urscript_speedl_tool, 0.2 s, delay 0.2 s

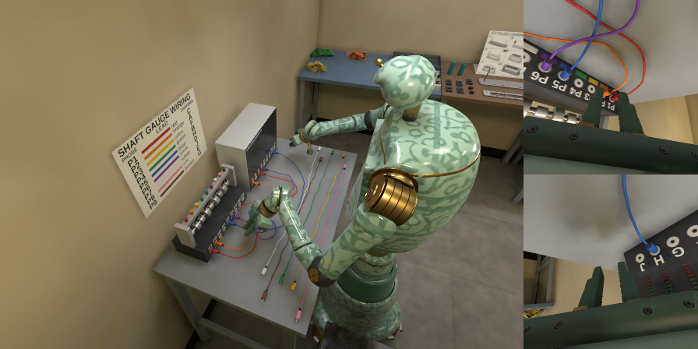R 122 924 1211, -37 76 53, -83 -2 -55, 23. L -106 922 667, -63 77 -12, 18 0 -98, 23. Base. Camera 1014, -3 68 73, 100 5 0

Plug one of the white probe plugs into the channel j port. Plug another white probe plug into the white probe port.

speedl(in_tool([0.020, -0.120, -0.010, 0.50, -0.02, 0.54]), a=5) # right
rq_move(202) # right
speedl(in_tool([0.018, 0.124, 0.000, -0.45, 0.03, -0.56]), a=5) # left
rq_move(202) # left
set_base([0.000, 0.000, 0.00])
